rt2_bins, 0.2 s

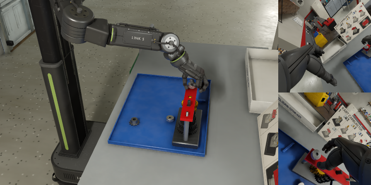R 607 -359 153, 0 0 -100, 100 -4 0, 38, tips 13 14 104, 20 65 105, 5 64 105, -8 34 56, -18 33 51. L 500 -102 486, 0 0 -100, -100 0 0, 81, tips 13 10 103, 18 -89 104, 3 -90 105, -11 -90 102, -24 -88 86. Base. Camera 644 -1302 797, -20 79 -58, 98 22 -4

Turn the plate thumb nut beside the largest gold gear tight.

0 132 141 128 127 128 128 135 128 128 128 128 128 128 128 128 128 128 128 128 128 128 128 128 128 128 128 128 128 0 128 128 128 128 128 128 128 128 128 128 128 128 128 128 128 128 128 128
